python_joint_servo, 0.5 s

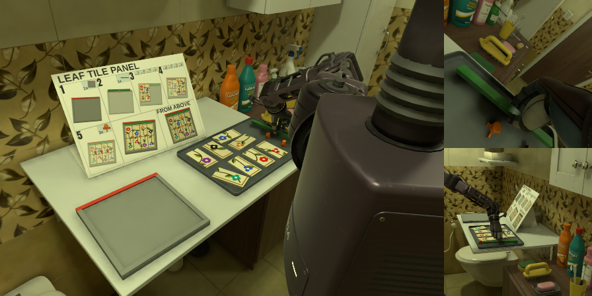R joints 95 114 -130 68 58 -60 106, 39 -723 30, 0 0 -100, -65 -76 0, 10, tips 12 27 104, 20 50 105, 5 50 104, -8 35 47, -18 35 43. Torso joints 769. Base. Camera 209 248 577, 2 -83 -55, -100 -6 5
arm.servo_j([1.666, 1.988, -2.267, 1.194, 1.011, -1.044, 1.854])
arm.gripper.move(0.010)
arm.move_thumb(0.012, 0.027, 0.104)
arm.move_index(0.020, 0.050, 0.105)
arm.move_middle(0.005, 0.050, 0.104)
arm.move_ring(-0.008, 0.035, 0.047)
arm.move_little(-0.018, 0.035, 0.043)
torso.move(0.769)
base.move(0.000, 0.000, 0.000)

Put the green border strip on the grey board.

arm.servo_j([1.538, 2.075, -2.000, 1.404, 0.978, -1.179, 1.798])
arm.gripper.move(0.000)
arm.move_thumb(0.014, 0.044, 0.098)
arm.move_index(0.018, 0.042, 0.102)
arm.move_middle(0.004, 0.042, 0.101)
